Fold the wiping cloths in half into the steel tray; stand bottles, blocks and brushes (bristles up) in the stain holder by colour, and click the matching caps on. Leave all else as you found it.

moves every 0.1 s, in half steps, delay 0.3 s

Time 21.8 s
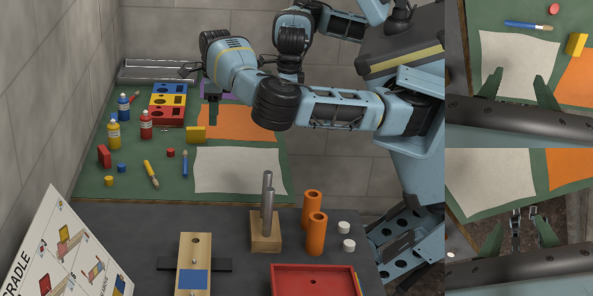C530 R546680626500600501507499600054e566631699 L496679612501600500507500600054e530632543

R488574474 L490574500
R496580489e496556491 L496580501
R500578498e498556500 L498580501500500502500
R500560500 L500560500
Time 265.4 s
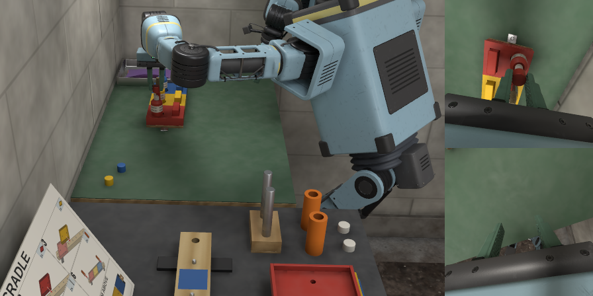C530 R532686703474597504516500599054e571638773 L450687680500600500400500501022e480637608

L500508498
L500506498
L500506500499500498500
L500506500
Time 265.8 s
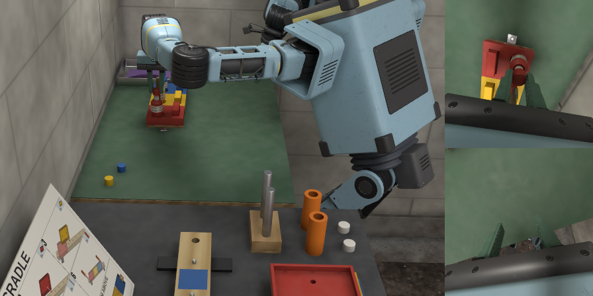C530 R532686703474597504516500599054e571638773 L450690680500600500400500501022e480638608

L500506500500500500500
L500504500
L500504500
L500506500
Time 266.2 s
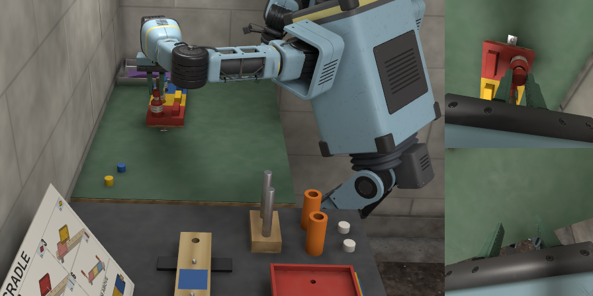C530 R532686703474597504516500599054e571638773 L450691680501600500400501501022e480638608

L500506500
L500504500
L500504500
L500506500
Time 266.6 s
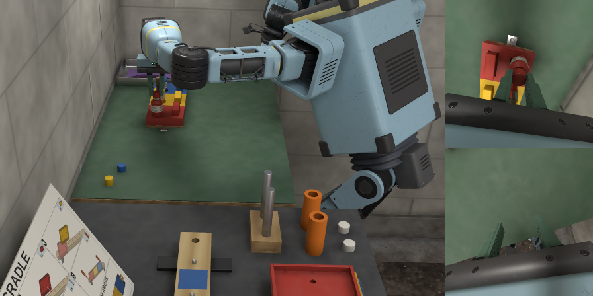C530 R532686703474597504516500599054e571638773 L450692680500600500400500501022e480639608

L500506500
L500506500
L500506500
L500500500
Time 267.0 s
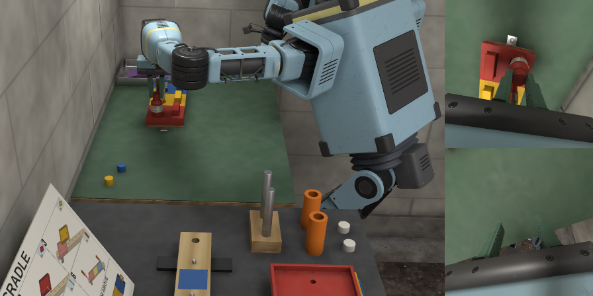C530 R532686703474597504516500599054e571638773 L450693680500600500400500501022e480639608

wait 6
L500504500
L500510500
L500516500
L500520500
L500524500
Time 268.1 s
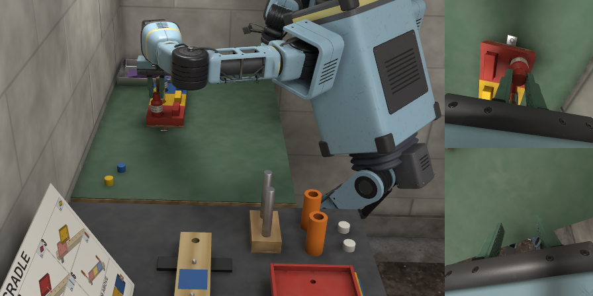C530 R532686703474597504516500599054e571638773 L450694680500600500400500501022e480639608

L500524500
L500526500
hold
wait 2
L502528500
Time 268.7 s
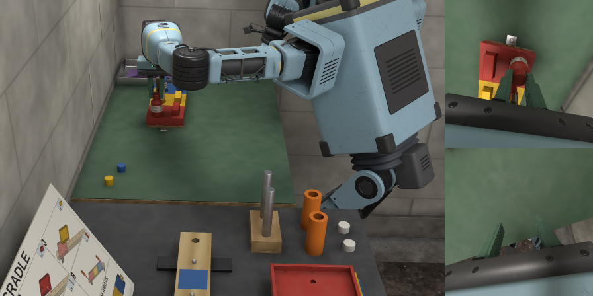C530 R532686703474597504516500599054e571638773 L450694680499600500400499501022e480640608

hold
L500526498
L500526498
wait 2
L500510500
L500516500
hold
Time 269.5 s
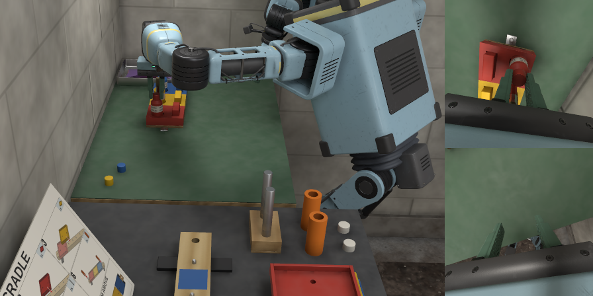C530 R532686703474597504516500599054e571638773 L450694680499600500400499501022e480640608

L502512499
L500508498
L500506498
L500502500
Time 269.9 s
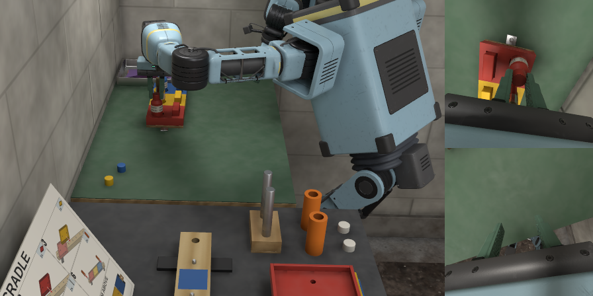C530 R532685703474597504516500599054e571638773 L450694680499600500400499501022e480640608

L502500500
L502498500
hold
hold
hold
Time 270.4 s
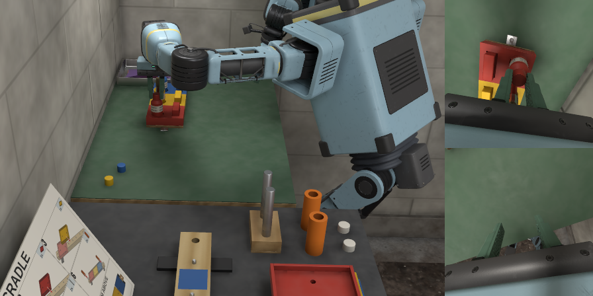C530 R532686703474597504516500599054e571638773 L450694680500600500400500501022e480640608

L500498500
L500496500
L500496500
L500496500
hold
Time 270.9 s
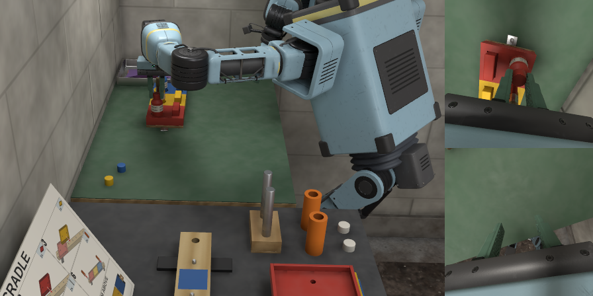C530 R532686703474597504516500599054e571638773 L451694680500600500400500501022e480640608

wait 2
L500502500
L500504500
L500506498
hold
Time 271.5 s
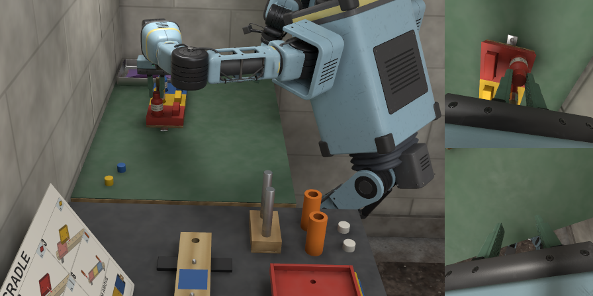C530 R532686703474597504516500599054e571638773 L451693680500600500400500501022e480639608

L500502500
L500502500500500500515
hold
L500500500
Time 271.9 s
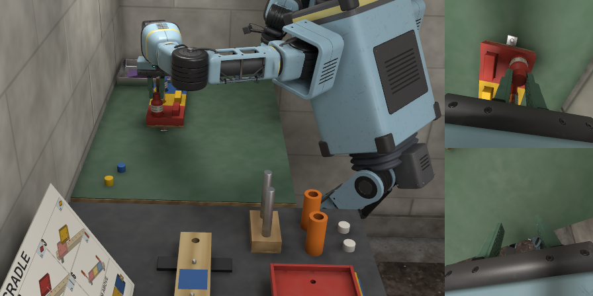C530 R532686703474597504516500599054e571638773 L451694680500600500400500501022e480640608

hold
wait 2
L500492500
L500482500500500500503
L500466500
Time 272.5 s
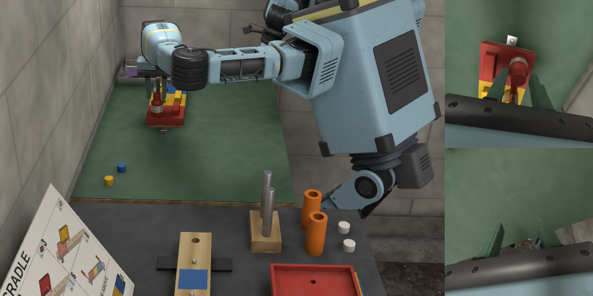C530 R532686703474597504516500599054e571638773 L450694680500600500400500501037e480640608

L500454500
L498446500
L497448497
L494460480
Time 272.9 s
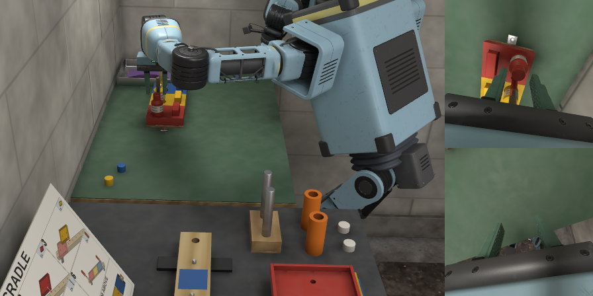C530 R532686703474597504516500599054e571638773 L451689680500600500400500501040e480639608

L489478458
L483496434
L476510418
L476516410
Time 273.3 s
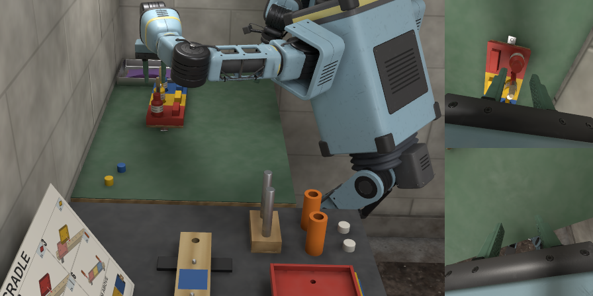C530 R532686703474597504516500599054e571638773 L450679677500600500400500501040e480637608

L476516410
L476516412
L476516412
L476516412
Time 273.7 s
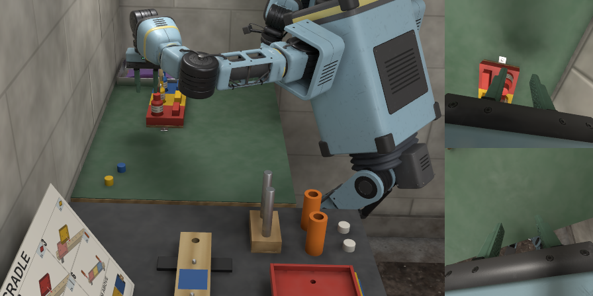C530 R532686703474597504516500599054e571638773 L445681659500600500400500501040e486639597

L476516410
L476516412
L476516412
L476516412
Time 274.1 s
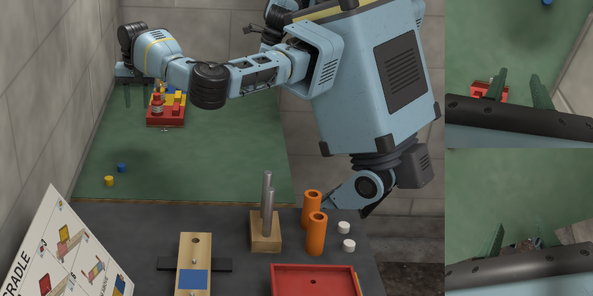C530 R532686703474597504516500599054e571638773 L439685640500600500400500501040e493642587

Re500500498 L475516414e519512482
L481522426
L485530441
L493544459
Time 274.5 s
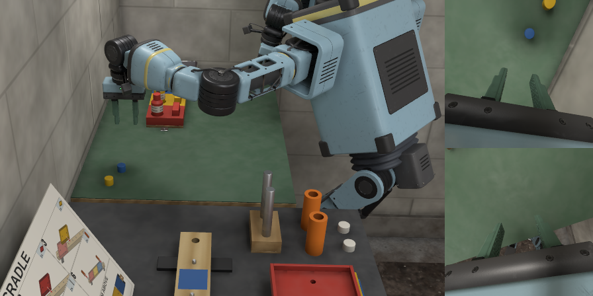C530 R532686703474597504516500599054e571638773 L434688620500600500400500501040e499643581

L497552479
L499552487
L501550488
L502538490
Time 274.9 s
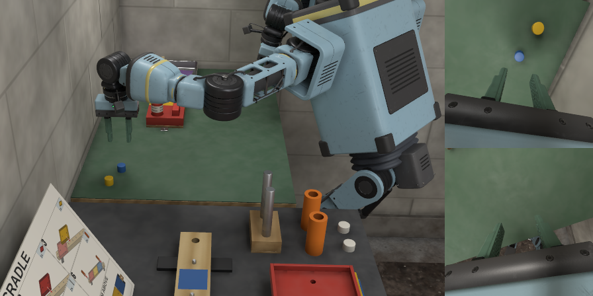C530 R532686703474597504516500599054e571638773 L431696609500600500400500501040e502645578

L501522494
L500510498
hold
hold
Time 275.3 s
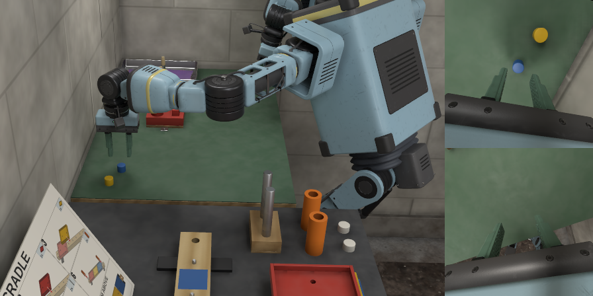C530 R532686703474597504516500599054e571638773 L431705607500600500400500501040e503645578

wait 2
L500504500
L500512500
L500522500
L500528500
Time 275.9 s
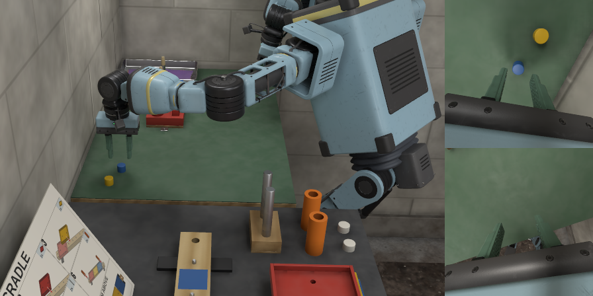C530 R532686703474597504516500599054e571638773 L431706607500600500400500501040e503645577

L500532500
L502532500
L502524500
L500514500
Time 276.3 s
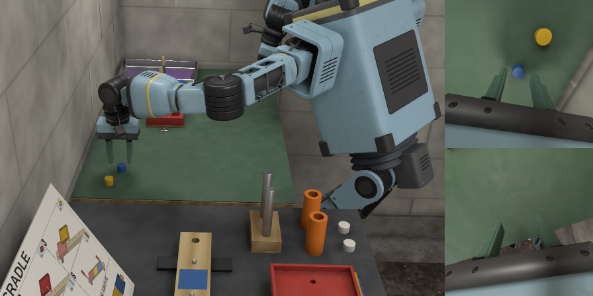C530 R532686703474597504516500599054e571638773 L431711607500600500400500501040e502645578

L500508500
hold
hold
hold
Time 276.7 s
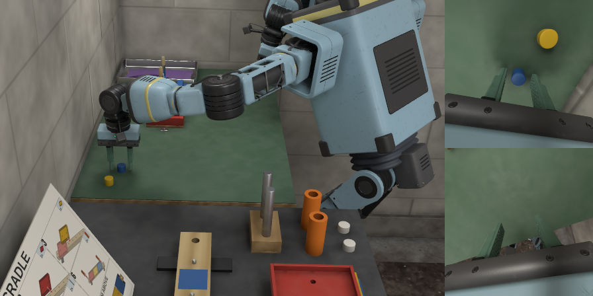C530 R532686703474597504516500599054e571638773 L431716607500600500400500501040e502645578

hold
L500498500500500500460
hold
L500500500
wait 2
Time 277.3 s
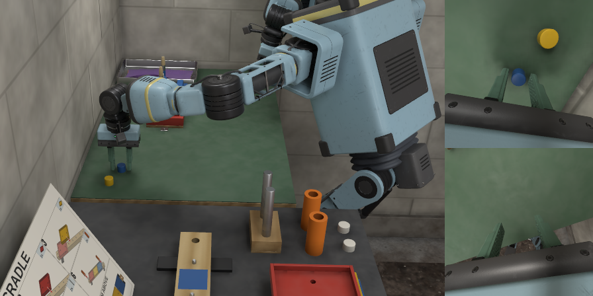C530 R532686703474597504516500599054e571638773 L431716607500600500400500501028e502645578

hold
L500492502
L501480502
L501462502
L501446502
L501438504
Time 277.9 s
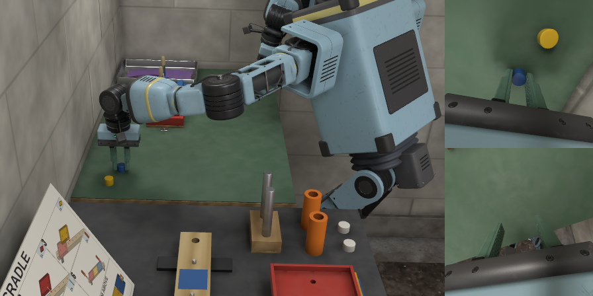C530 R532686703474597504516500599054e571638773 L431715607500600500400500501023e502645578

L503436507498502500500e500502502
L503438515e497502503
L506444528e492498506
L509452549e487496511
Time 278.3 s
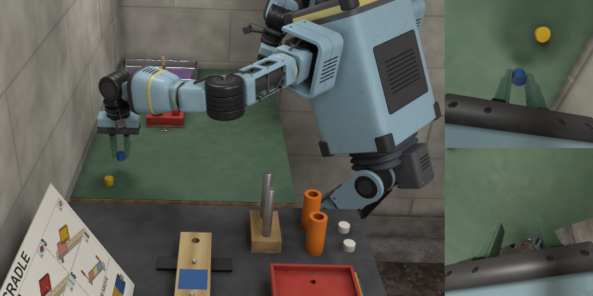C530 R532686703474597504516500599054e571638773 L432705608500600500400500501023e503645577

L513460567
L515468577
L515468584
L519470587
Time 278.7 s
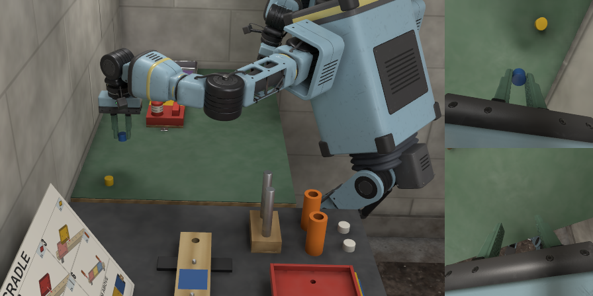C530 R532686703474597504516500599054e571638773 L433692614500600500400500502023e502645578

L519470587
L517472586
L517470586
L517472586
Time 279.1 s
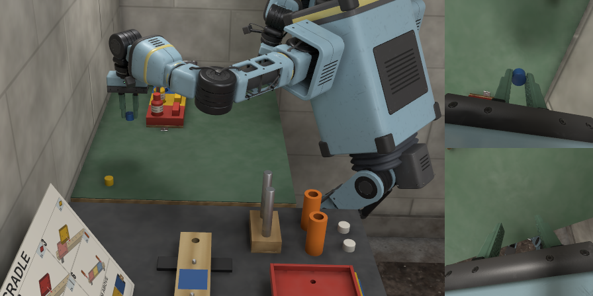C530 R532686703474597504516500599054e571638773 L437685632500600499400500502023e496643584

L515472586e467480546
L517476586e468476550
Re500496500 L514482588e469478552
L512490587
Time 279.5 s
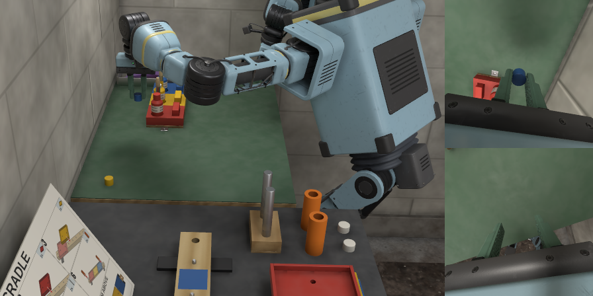C530 R532686703474597504516500599054e571638773 L440679650500600499400500502023e489640592

L512490587
L512492587
L512500587
L512500589
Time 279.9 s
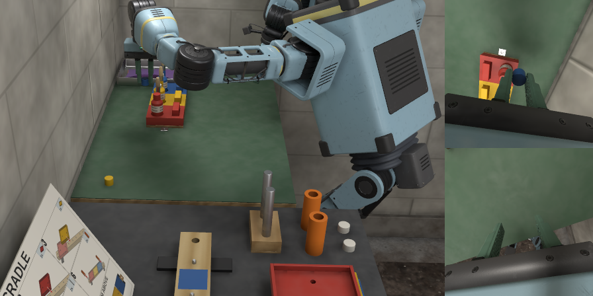C530 R532686703474597504516500599054e571637773 L444675669500600499400500502023e482636604

L512502589
L510502589e485486572
L510500587e489484573
L510498587
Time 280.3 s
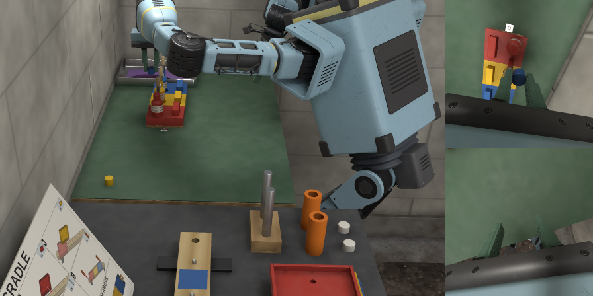C530 R532686703474597504516500599054e571637773 L447674688500600499400500502023e477633619

L510500587
L509504582
L510508572
L508516555
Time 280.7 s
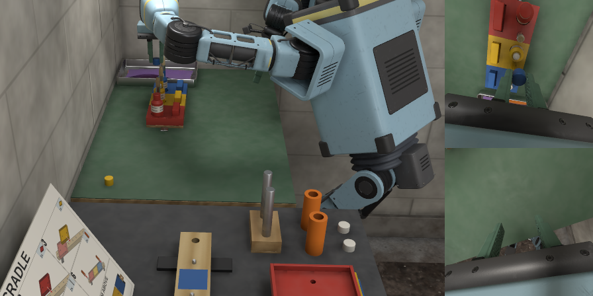C530 R532686703474597504516500599054e571637773 L449674708501600499400501502023e474631636

L504526536
L500534516
L501536506
L502538500
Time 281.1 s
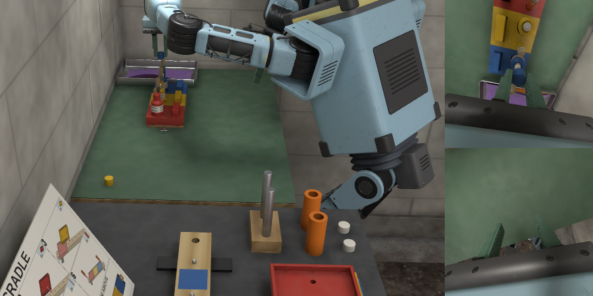C530 R532686703474597504516500599054e571637773 L451676723501600499400501502023e474631651

L500534500
L500528502
L500516502
L500506500
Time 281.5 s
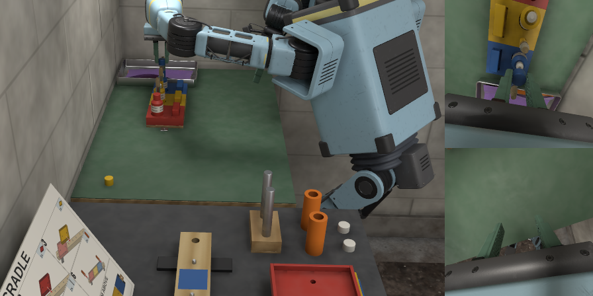C530 R532686703474597504516500599054e571637773 L452683726500600499400500502023e474634652

hold
hold
hold
L500504500502498500500
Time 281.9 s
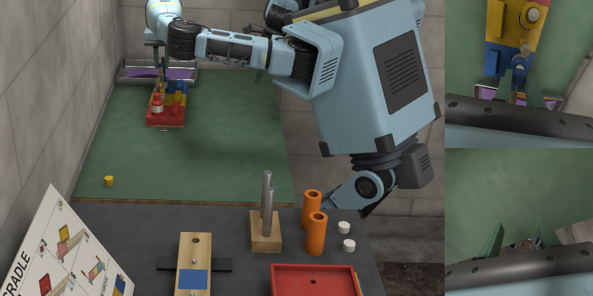C530 R532686703474597504516500599054e571637773 L452687726500600499400500502023e474636652

L500508500
L499510498
L499510498
L498508500
L500506500
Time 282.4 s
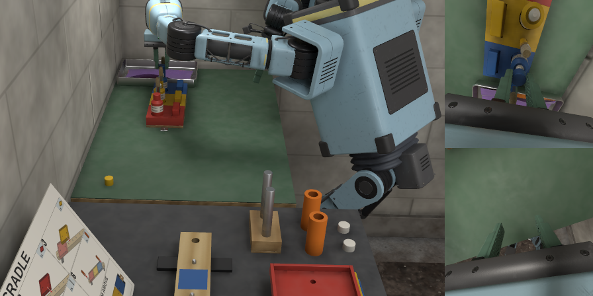C530 R532686703474597504516500599054e571637773 L452688726500600500400500501023e474637652

L500504500
L500506500
L500506500
L500506500
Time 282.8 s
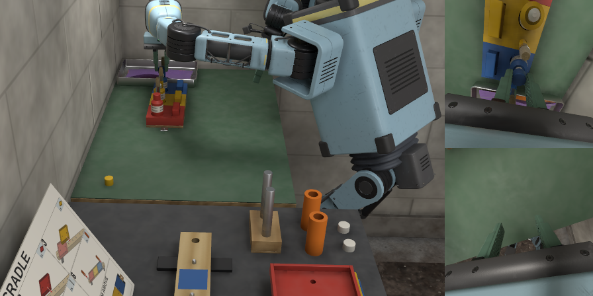C530 R532686703474597504516500599054e571637773 L451690726500600500400500501023e474637652

L500504500
L500506500
L500506500
L500506500
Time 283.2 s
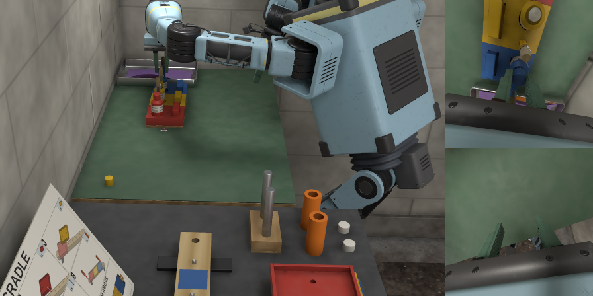C530 R532686703474597504516500599054e571637773 L451691726500600500400500501023e474638651

L500506500
L500506500
L500504500
L500504500
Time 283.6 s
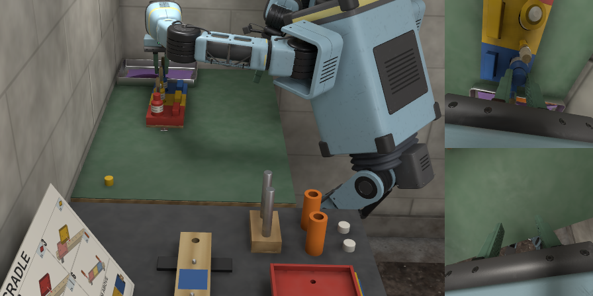C530 R532686703474597504516500599054e571637773 L451692726500600500400500501023e474638651

L500506500
L500508500
L500500500
hold
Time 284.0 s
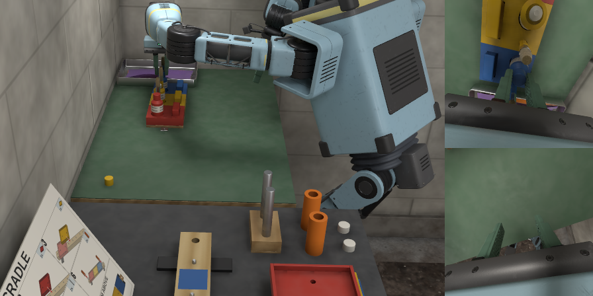C530 R532686703474597504516500599054e571637773 L451693726500600500400500501023e474639652

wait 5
L500504500
L500510500
L500516500
L500522500
L500524500
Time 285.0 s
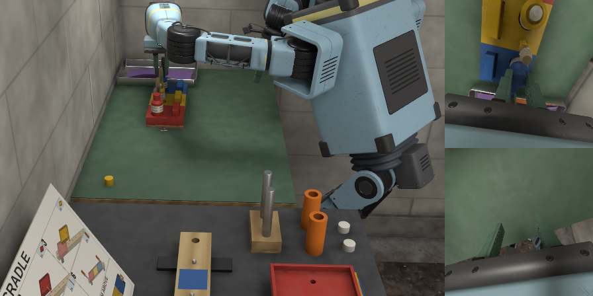C530 R532686703474597504516500599054e571637773 L451693726500600500400500501023e474639652

L502526499
L502526499
L502526499
L502528499
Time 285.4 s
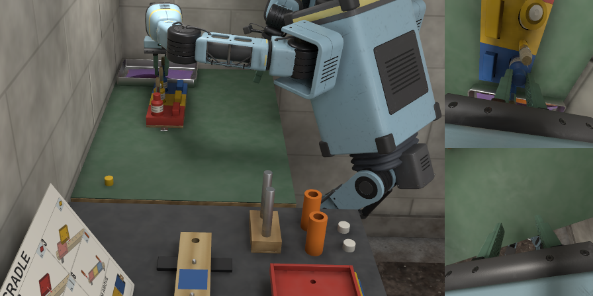C530 R532686703474597504516500599054e571637773 L451694726500600501400500501023e474639651

hold
L502530499
hold
L502530499
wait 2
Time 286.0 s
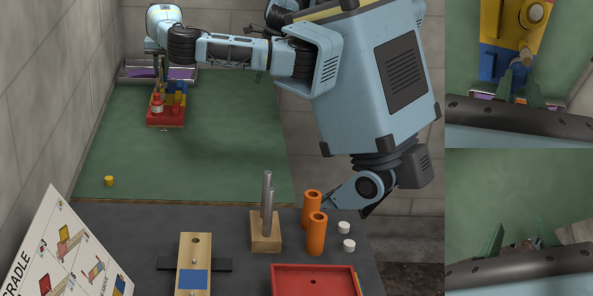C530 R532686703474597504516500599054e571637773 L451694726499600501400499501023e474640651

L500510500498500500500
L500518498
L500516498
L502512499
L500508498499500498500
L500502498
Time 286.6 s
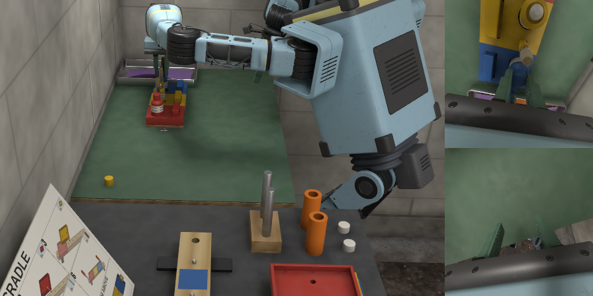C530 R532686703474597504516500599054e571637773 L451694726499600501400499501023e474640651

L500498498
L502494500
hold
L500496500
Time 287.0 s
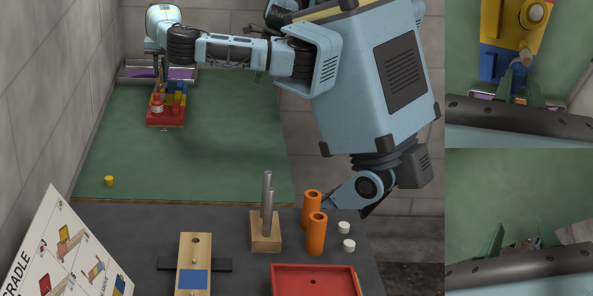C530 R532686703474597504516500599054e571637773 L451694726500600501400500501023e474640651

hold
hold
L500502500
L500504500
L500504500
